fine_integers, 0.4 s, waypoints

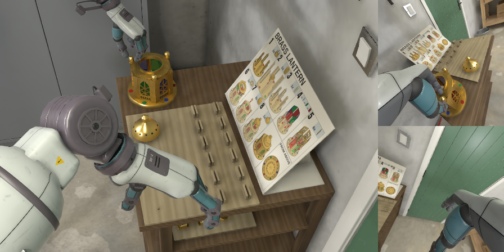R 491 -488 429, 0 -1 -100, 90 -44 0, 119, tips 21 -14 152, 30 130 154, 6 130 155. L 589 267 143, -1 0 -100, -73 68 1, 10, tips 22 -37 153, 24 -79 155, 9 -54 93. Base. Camera 382 -878 1109, 22 62 -75, 95 -32 2
49122,-48794,42863,26643,16564,-106,11900,2134,-1357,15192,2993,12958,15361,578,13026,15452,58937,26662,14341,12487,-28707,-64,974,2158,-3656,15282,2363,-7914,15470,879,-5425,9295,0,0,0

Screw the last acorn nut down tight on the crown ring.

49153,-48786,42834,26571,16666,-119,11900,2124,-1353,15192,2996,12954,15362,572,13023,15453,58982,26712,14308,18590,-25296,-90,958,2167,-3634,15285,2269,-8067,15477,805,-5387,9226,2,-14,3
